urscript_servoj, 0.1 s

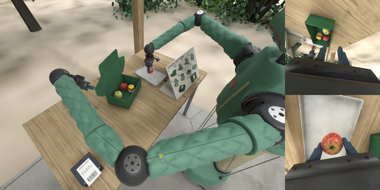R joints 105 53 -119 106 97 -73 50, 744 -312 83, -7 0 -100, 0 100 0, 63. L joints 89 39 -79 69 118 -83 -62, 967 231 281, -4 -59 -81, 100 -2 -3, 35. Torso joints 617. Base. Camera 450 651 843, 24 -62 -74, -94 -35 -1
servoj([1.8253, 0.9181, -2.0750, 1.8515, 1.6851, -1.2804, 0.8699]) # right
rq_move(109) # right
servoj([1.5503, 0.6888, -1.3808, 1.1968, 2.0518, -1.4465, -1.0748]) # left
rq_move(175) # left
set_torso([0.617])
set_base([0.000, 0.000, 0.0000])

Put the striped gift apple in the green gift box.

servoj([1.8757, 0.8833, -2.0560, 1.8286, 1.7443, -1.3279, 0.8690]) # right
rq_move(116) # right
servoj([1.5509, 0.6874, -1.3807, 1.1938, 2.0522, -1.4480, -1.0757]) # left
set_torso([0.616])
set_base([0.000, 0.000, 0.0001])
